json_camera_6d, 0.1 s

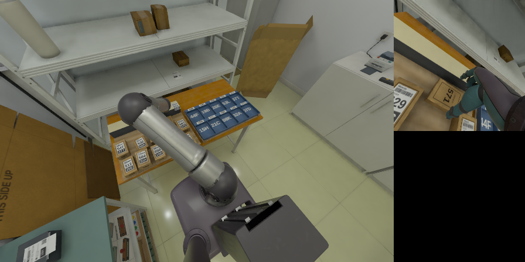R -247 -111 960, 0 56 83, -43 -75 50, 63, tips 15 -6 125, 15 100 125, 6 43 74, -10 40 66, -21 39 59. Base. Camera 1619, 0 -56 -83
{"arm": {"position": [-0.247, -0.111, 0.960], "rotation": [-0.904, 0.352, -0.241, -0.427, -0.752, 0.503], "gripper": 0.063, "thumb": [0.015, -0.006, 0.125], "index": [0.015, 0.100, 0.125], "middle": [0.006, 0.043, 0.074], "ring": [-0.010, 0.040, 0.066], "little": [-0.021, 0.039, 0.059]}, "base": [0.000, 0.000, 0.000]}

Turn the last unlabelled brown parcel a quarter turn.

{"arm": {"position": [-0.245, -0.114, 0.961], "rotation": [-0.909, 0.345, -0.234, -0.417, -0.756, 0.505], "gripper": 0.063, "thumb": [0.015, -0.006, 0.125], "index": [0.015, 0.100, 0.125], "middle": [0.006, 0.043, 0.073], "ring": [-0.010, 0.040, 0.065], "little": [-0.021, 0.039, 0.059]}, "base": [0.000, 0.000, 0.000]}
